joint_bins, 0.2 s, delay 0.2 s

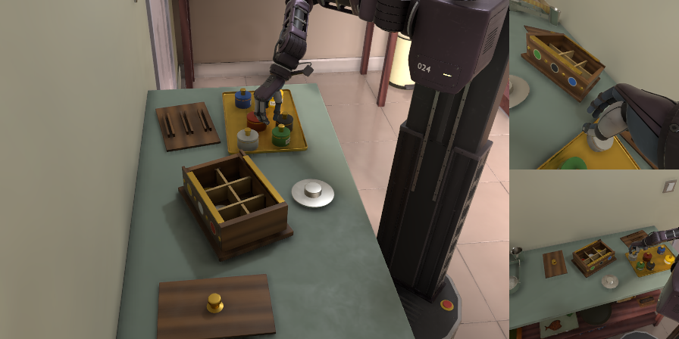R joints 98 104 -122 133 40 -45 70, 353 -343 127, 7 19 -98, 96 -29 2, 17, tips 13 25 104, 20 54 105, 5 54 106, -8 34 55, -18 33 50. Torso joints 831. Base. Camera 1314 406 914, -60 -50 -62, -65 76 1

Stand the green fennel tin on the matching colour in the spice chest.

101 137 141 122 168 153 64 53 128 128 128 128 128 128 128 128 128 128 128 128 128 128 128 128 128 128 128
